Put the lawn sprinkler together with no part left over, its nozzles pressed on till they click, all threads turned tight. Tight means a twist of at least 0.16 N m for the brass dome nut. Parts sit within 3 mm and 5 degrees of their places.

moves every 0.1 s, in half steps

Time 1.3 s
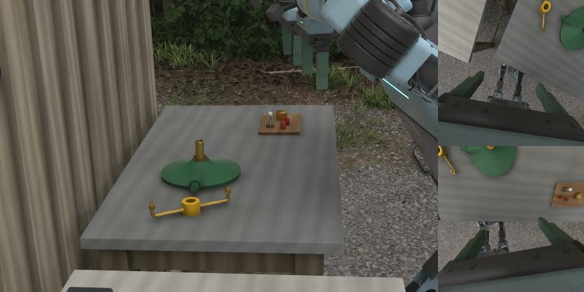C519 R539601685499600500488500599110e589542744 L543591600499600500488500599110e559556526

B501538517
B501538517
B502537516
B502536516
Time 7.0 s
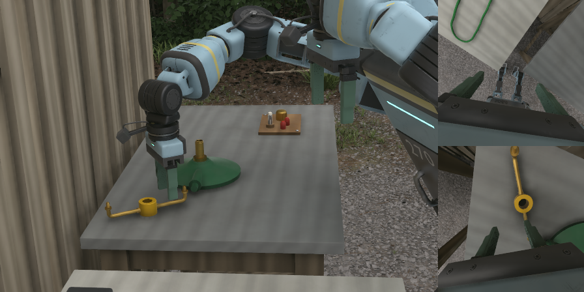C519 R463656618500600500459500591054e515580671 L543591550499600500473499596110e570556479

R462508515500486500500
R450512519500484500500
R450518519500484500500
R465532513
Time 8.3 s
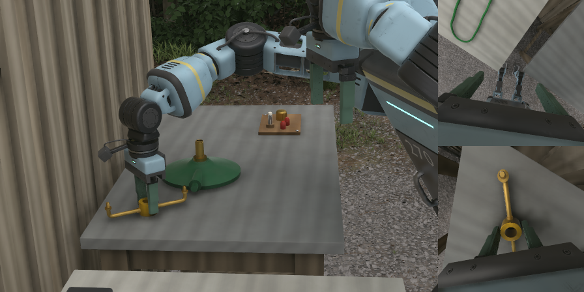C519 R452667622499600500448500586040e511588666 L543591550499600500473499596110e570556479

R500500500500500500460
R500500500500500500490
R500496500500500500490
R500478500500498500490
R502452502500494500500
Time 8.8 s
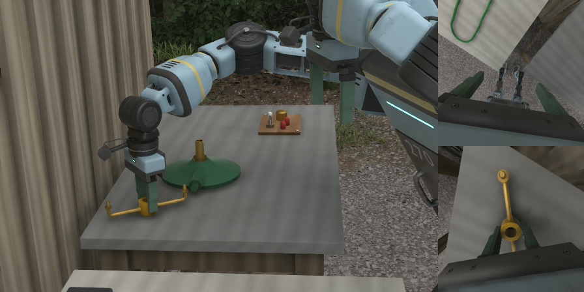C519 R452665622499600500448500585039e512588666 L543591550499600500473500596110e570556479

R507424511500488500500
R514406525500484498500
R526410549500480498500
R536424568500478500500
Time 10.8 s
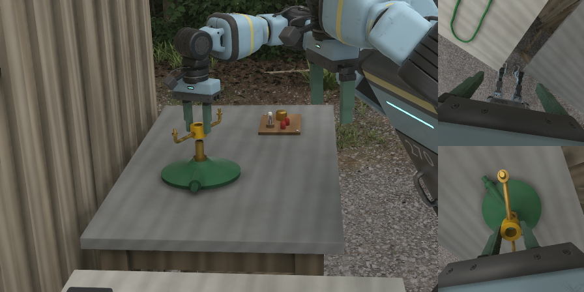C519 R480641675500600500413500548039e547587714 L543591550499600500473499596110e570556479

R500520504500502500500
R500524504
R500520502
R500512500
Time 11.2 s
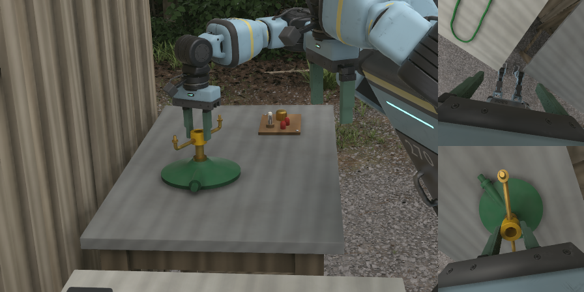C519 R480645675500600500413500549039e547588714 L543591550499600500473500596110e570556479

hold
hold
R502514500500488500500
R502528500500476500500
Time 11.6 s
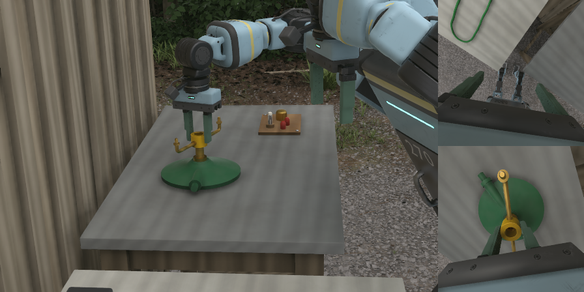C519 R481648675500600500410500544039e547588714 L543591550499600500473499596110e570556479

R500534500498470500500
R500532500498466500500
R500524500500464500500
R500514500500462500500
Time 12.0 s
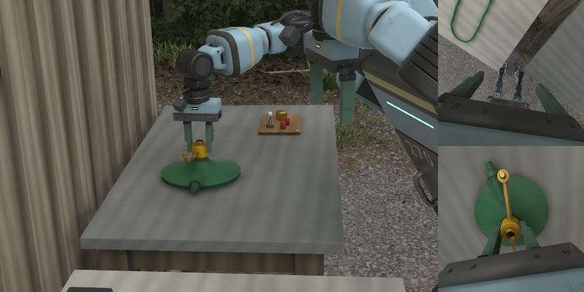C519 R480654675500600500402500519039e546590714 L543591550499600500473500596110e570556479

R500506500500462500500
R500502500500466500500
R500502498500478500500
hold
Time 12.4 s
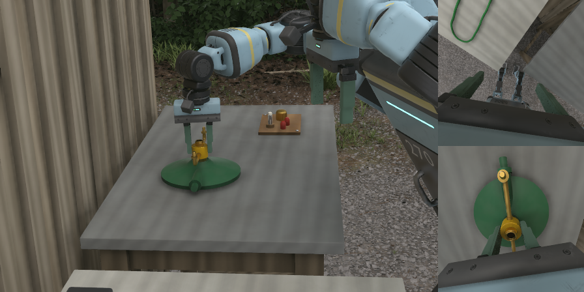C519 R480654675500600500400500499039e546589714 L543591550499600500473499596110e570556479

R500502500
hold
R500502500500500500511
hold
hold
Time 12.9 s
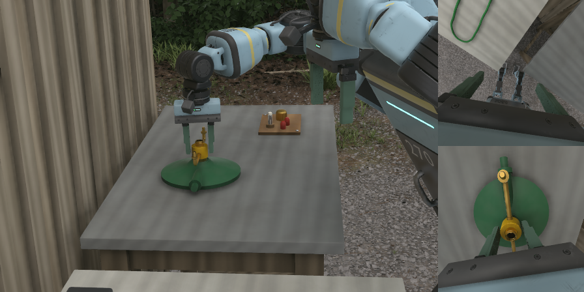C519 R480654675500600500400500498046e546590714 L543591550499600500473499596110e570556479

hold
R500496500
R500478500
R502458504
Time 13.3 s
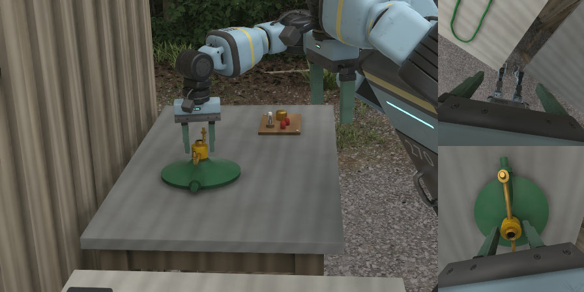C519 R480652675500600500400500499050e546589714 L543591550499600500473499596110e570556479

R512446521498498500500
R526446545
R540464568500496500500
R550486583502494500500
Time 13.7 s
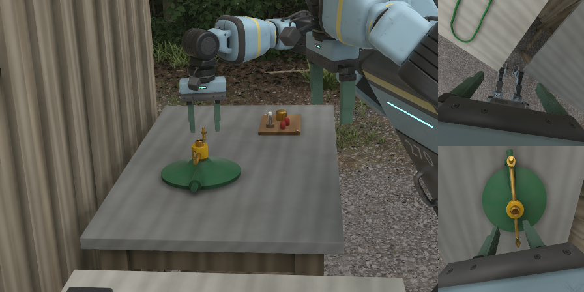C519 R486642684500600499400500497050e554592719 L543591550499600500473499596110e570556479

R554498589500494500500
R554500591500496500500
R552500591500496500500e563556518
R554500591502494498500
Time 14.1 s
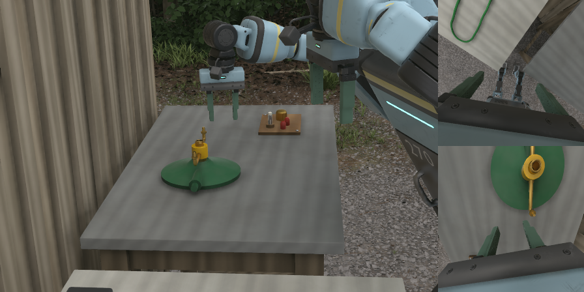C519 R496642701499600499400499494050e569607725 L543591550499600500473499596110e570556479

R554502591502494498500
R554502591500494500500e554538505
R554502591500494500500e558518505
R554500591502494500500e556496507
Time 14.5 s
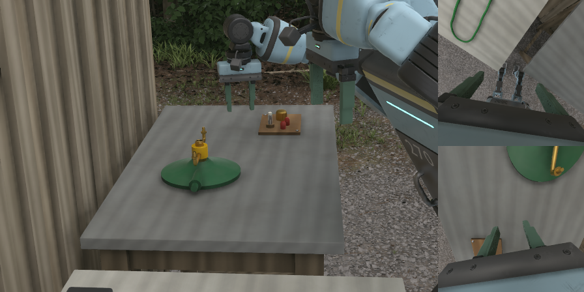C519 R509642724500600499401500489050e582614726 L543591550499600500473499596110e570556479

R552502589502496500500e554484507
R554506591500496498500e554480505
R552512589500496500500e548484503
R550520587502496500500e540494500
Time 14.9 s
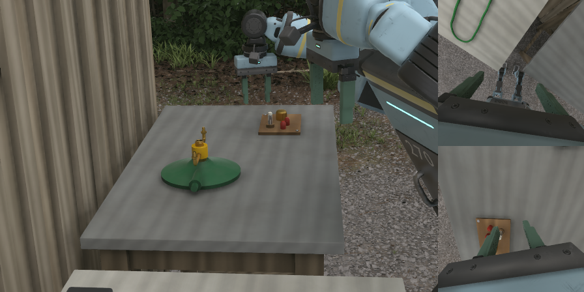C519 R520643741500600499401500486050e593611727 L543591550499600500473499596110e570556479

R541530572502496500500
R531538553
R517536530500498500500
R505528511
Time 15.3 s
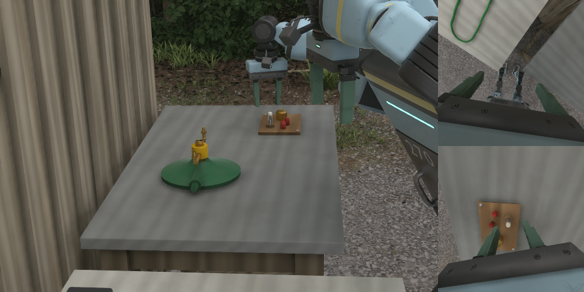C519 R528650755500600499401500483050e598612727 L543591550499600500473499596110e570556479

hold
hold
hold
hold
R504508502500500500476
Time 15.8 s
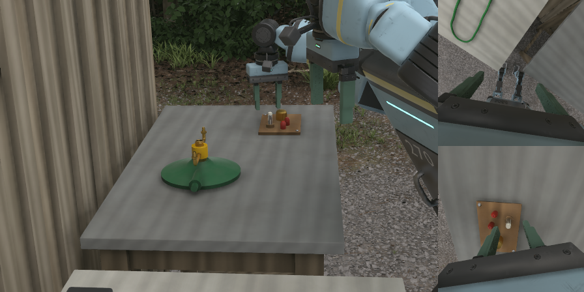C519 R528652755500600500401500483050e598612727 L543591550499600500473499596110e570556479

R508512505
R508512505
R506508503
R504512502
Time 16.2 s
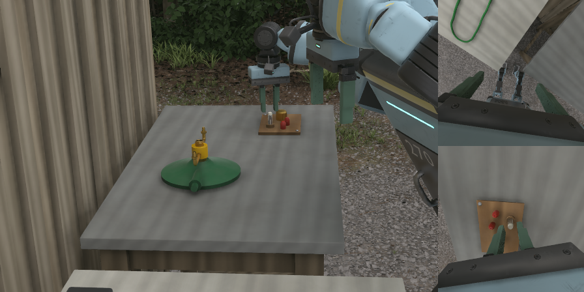C519 R530655756500600499401500483026e600613727 L543591550499600500473499596110e570556479

R502514500
R500514500
R500510500
hold
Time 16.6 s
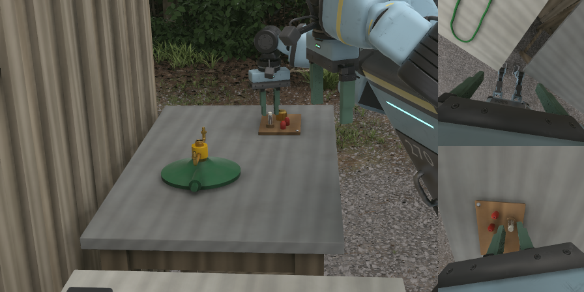C519 R530657756500600500401500483026e600614726 L543591550499600500473499596110e570556479

R500502500
hold
hold
R500500500500500500484
hold
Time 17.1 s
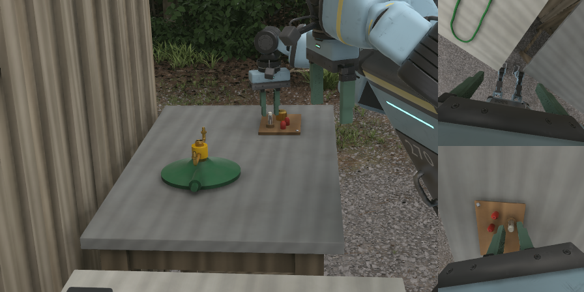C519 R530658756500600500401500483019e600614726 L543591550499600500473499596110e570556479

hold
hold
R500498500
R500486500500500500497
R498468498
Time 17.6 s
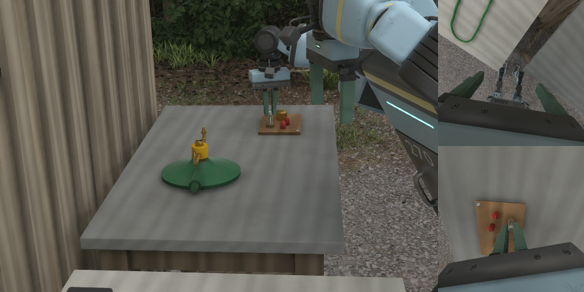C519 R530656756500600499401500483012e600614726 L543591550499600500473499596110e570556479

R495446491500498500500
R488430481e485478505
R474426457500496500500e481464506
R460434434e473466506
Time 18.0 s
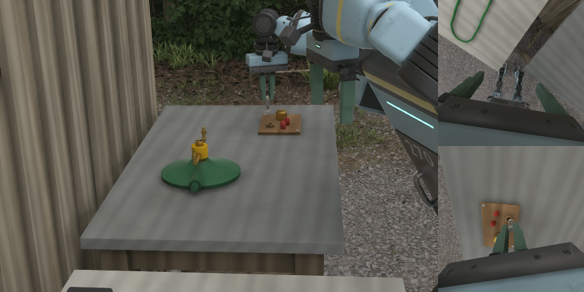C519 R528645753500600499402500482012e597609727 L543591550499600500473500596110e570556479

R452450417500496498500
R446464411500494498500
R444476408500494500500
R443484406500494500500
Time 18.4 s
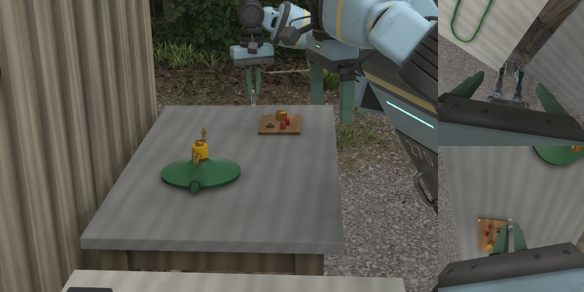C519 R516634733500600500403500478012e588606728 L543591550499600500473500596110e570556479

R443490404
R443492406500496500500
R443496406498494500500
R443500406498494500500
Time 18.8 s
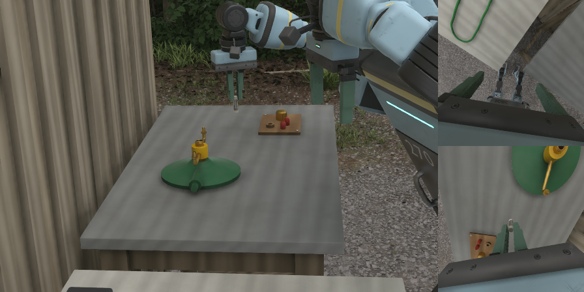C519 R503632712500600500403500474012e574602726 L543591550499600500473500596110e570556479

R445500406500494500500
R443500404
R443500404500496502500
R444500408500496502500
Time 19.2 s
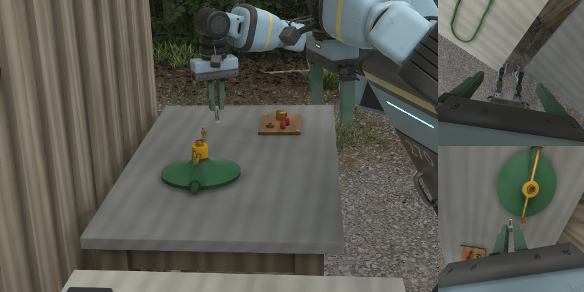C519 R490632692500600500404500471012e559597721 L543591550499600500473500596110e570556479

R450502417498496500500
R456502430
R470506453500498500500
R484510474
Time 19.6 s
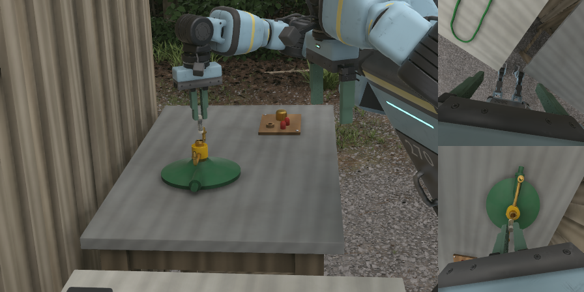C519 R481633677501600500405501468012e546593715 L543591550499600500473500596110e570556479

R495510489
R498506498
R500502500
hold
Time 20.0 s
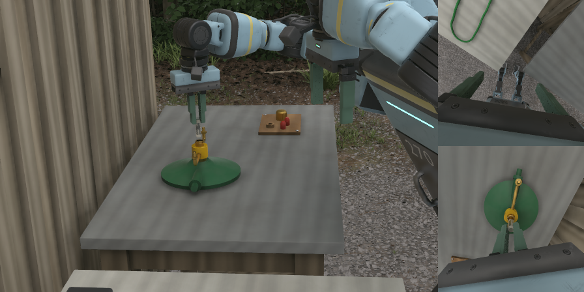C519 R480635675500600500405500468012e545593714 L543591550499600500473499596110e570556479

hold
R500502500
R500508502
R502512502
R502512502
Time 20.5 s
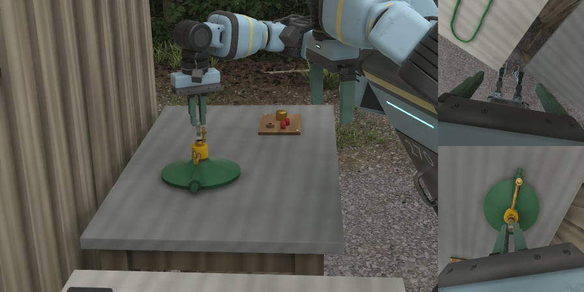C519 R480636675500600500405500468012e546593714 L543591550499600500473499596110e570556479

R500512502
R500512500
R500510500
R500512500
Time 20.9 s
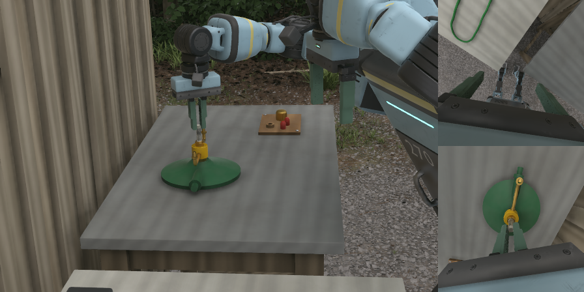C519 R480639675500600500405500468012e546594714 L543591550499600500473499596110e570556479

R500512500
R500512500
R500512500
R500512500
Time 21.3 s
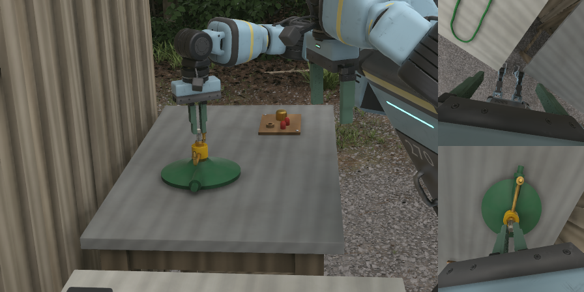C519 R481641675500600500405500468012e546594715 L543591550499600500473499596110e570556479

R500510500
R500510500
R500512500
R500512500
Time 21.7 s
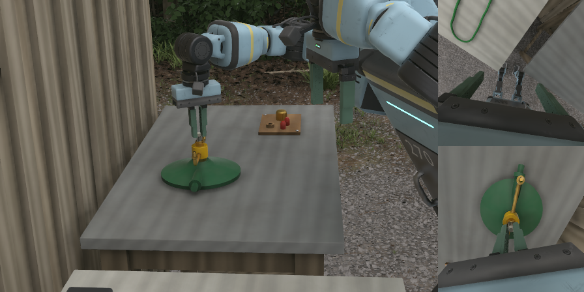C519 R480644676500600500405500468012e546595715 L543591550499600500473499596110e570556479

R500512500
R500512500
R500512500
R500508500
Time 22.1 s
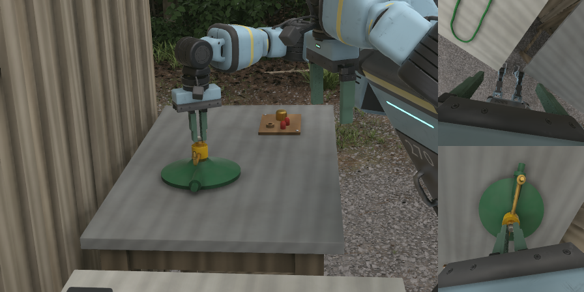C519 R480646675500600500405500468012e546595715 L543591550499600500473499596110e570556479

R500504500
hold
hold
R500504500500500500532
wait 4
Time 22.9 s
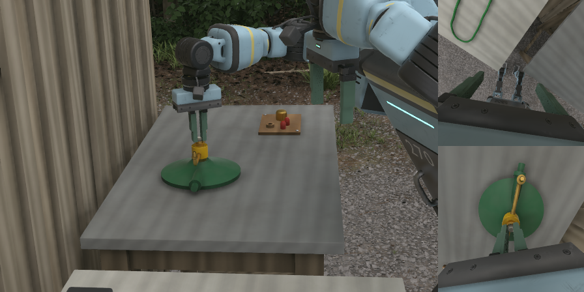C519 R481646676500600500405500468016e547595715 L543591550499600500473499596110e570556479

hold
hold
R500500500
R502492502
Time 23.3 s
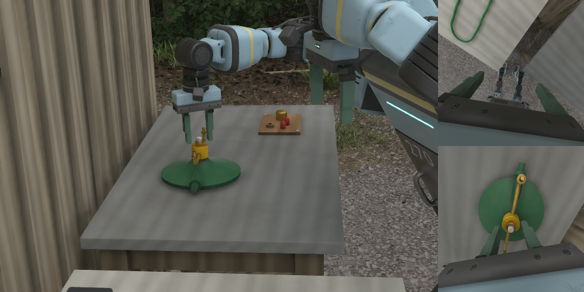C519 R481647676500600500405500468044e547595715 L543591550499600500473499596110e570556479

R505476511
R515466528
R533474555500498500500
R549486581
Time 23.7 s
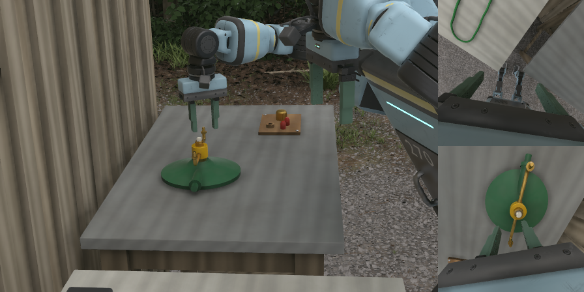C519 R486641684500600500405500467044e552596718 L543591550499600500473499596110e570556479

R555494594500496500500
R553498593
R553500593500496500500
R554500591500496500500
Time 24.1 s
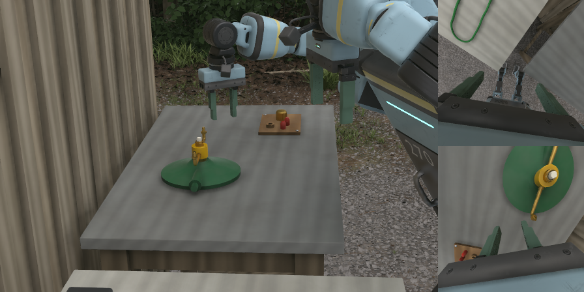C519 R498641705500600500406500465044e568601725 L543591550499600500473499596110e570556479

R554500591500496500500e567520516
R553500593500496500500
R555500596500494498500
R553500593
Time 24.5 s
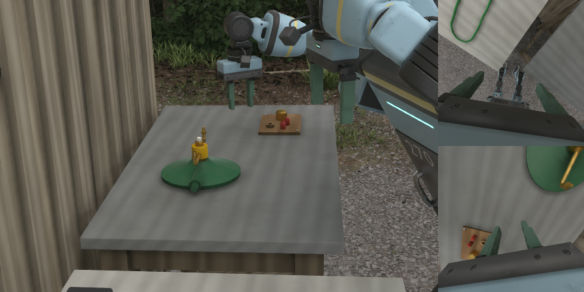C519 R510641725500600499408500461044e582606727 L543591550499600500473499596110e570556479

R554502591502496500500
R553502593502496500500
R553502593500496500500e540506500
R551506593500496500500e536498499
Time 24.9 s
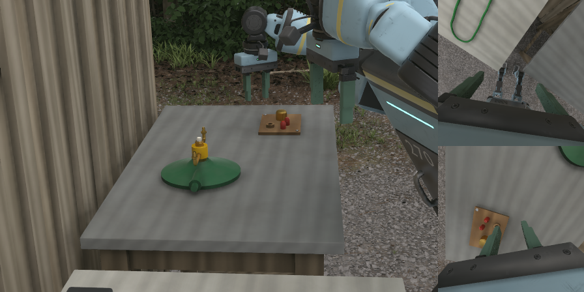C519 R520641742500600499409500459044e592609728 L543591550499600500473499596110e570556479

R553510593502496500500
R554516591502496500500
R552526589500496500500
R547538581500496500500
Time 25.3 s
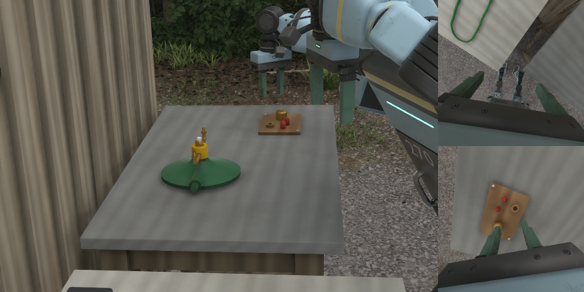C519 R533646765500600499410499456044e597609727 L543591550499600500473499596110e570556479

R534548562502496500500
R522550540
R510540519
R503526506
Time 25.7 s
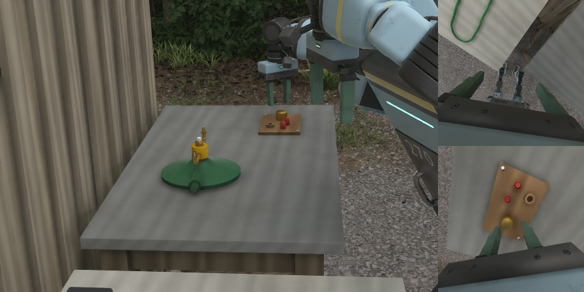C519 R538654772500600500411500455044e599611727 L543591550499600500473499596110e570556479

hold
hold
hold
hold
R504506502
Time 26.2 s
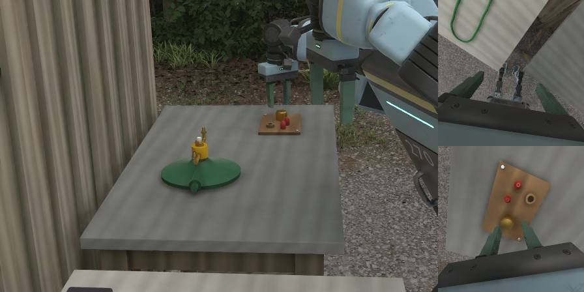C519 R538656772500600500411500455044e599611727 L543591550499600500473499596110e570556479

R510512505
R512512505
R508512503
R504524500
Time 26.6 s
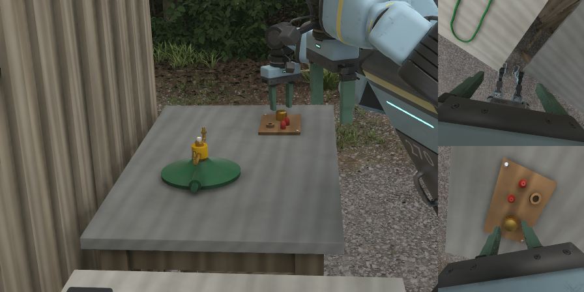C519 R540659773500600500411500455044e600612727 L543591550499600500473499596110e570556479

R502536500
R500534500
R500524500
R500512500
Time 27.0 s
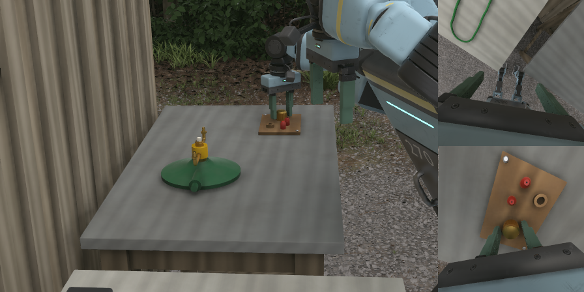C519 R540665773500600500411500455044e601614726 L543591550499600500473499596110e570556479

R500504500
hold
hold
R500500500500500500460
R500500500500500500460
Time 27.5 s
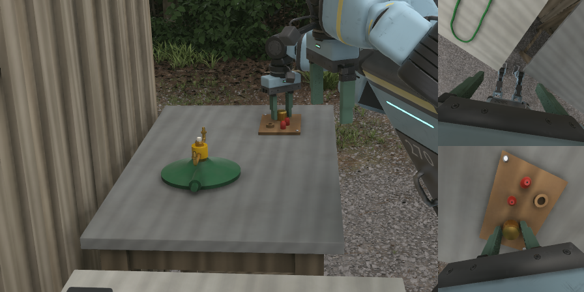C519 R540665773500600500411500455033e601614726 L543591550499600500473499596110e570556479

R500500500500500500460
hold
R500488500
R500470500500498500500
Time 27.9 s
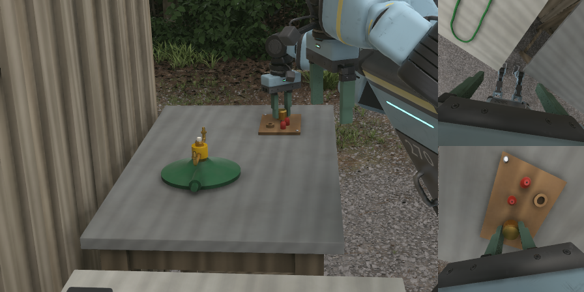C519 R540664773500600500411500455031e601614726 L543591550499600500473500596110e570556479

R493446489500492500500
R483426472500484500500e498476504
R472424453500476500500
R464436436500472500500
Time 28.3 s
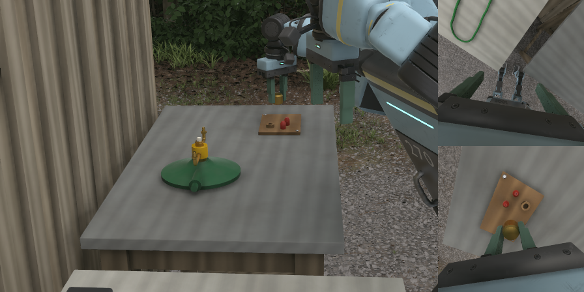C519 R535649766500600500418500443031e600610727 L543591550499600500473499596110e570556479

R455450423500470500500
R450462417498470498500
R448472415498468500500
R448480415498466500500
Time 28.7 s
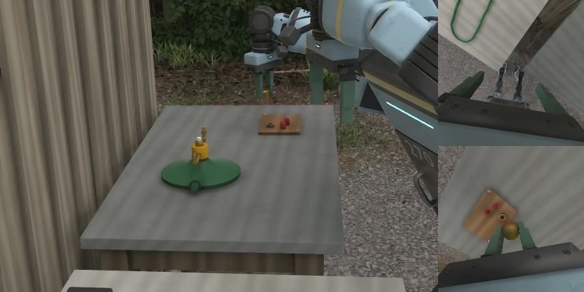C519 R524641748500600500434500425031e596609727 L543591550499600500473500596110e570556479

R448486413500464500500
R448490411500464500500
R448492411500464500500
R446494411498462500500
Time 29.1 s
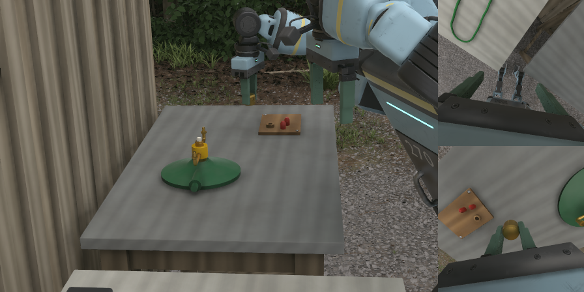C519 R514640731500600501453501412031e588607728 L543591550499600500473500596110e570556479

R446496411498462500500
R448498413498464500500
R448500413500464502500
R446500411500464502500
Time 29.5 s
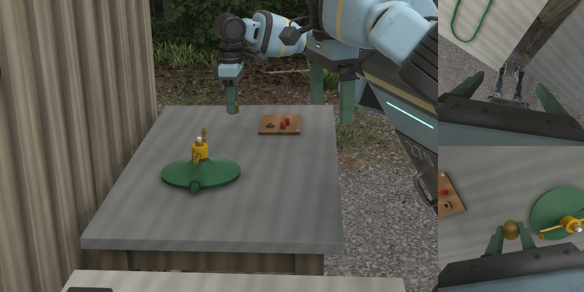C519 R502639712500600500480500402031e575604726 L543591550499600500473500596110e570556479

R448498413500466500500
R446498411500468500500
R446500411498470500500
R448500411498472500500
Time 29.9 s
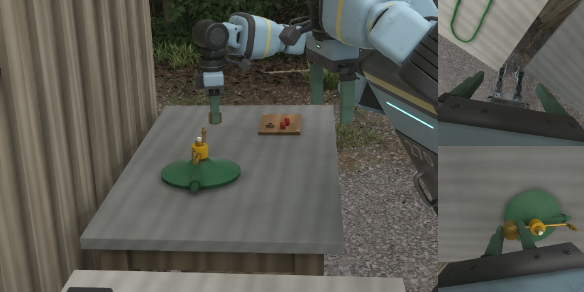C519 R489639690501600500507500400031e560598722 L543591550499600500473500596110e570556479

R451500419500476502500
R458502430500480502500
R469504449500486500500e454494476
R481508470
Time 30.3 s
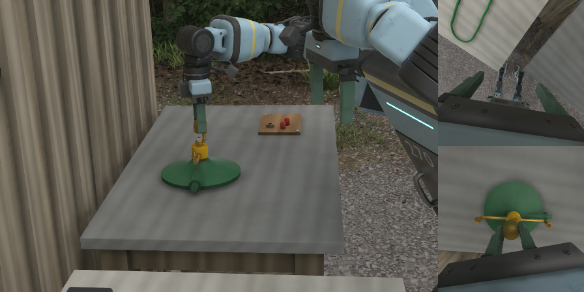C519 R482640677500600500520500402031e548594716 L543591550499600500473499596110e570556479

R491510487
R496506496
hold
hold
hold
